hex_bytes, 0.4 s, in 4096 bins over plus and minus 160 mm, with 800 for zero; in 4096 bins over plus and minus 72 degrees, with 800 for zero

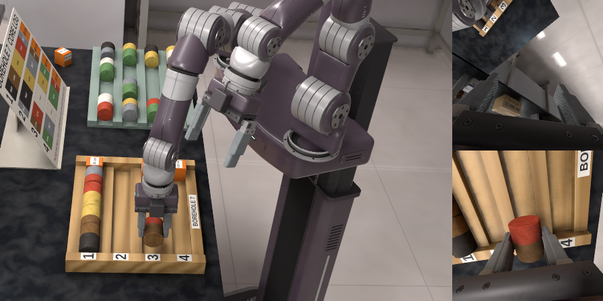R -24 1148 1252, 0 100 0, 99 0 10, 46. L 73 786 1100, -28 92 -27, 70 0 -71, 94. Base. Camera 2080, 7 58 81, 99 -13 0

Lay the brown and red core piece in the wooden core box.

7ED8009C7800800800A4E800800800800800800000800800800
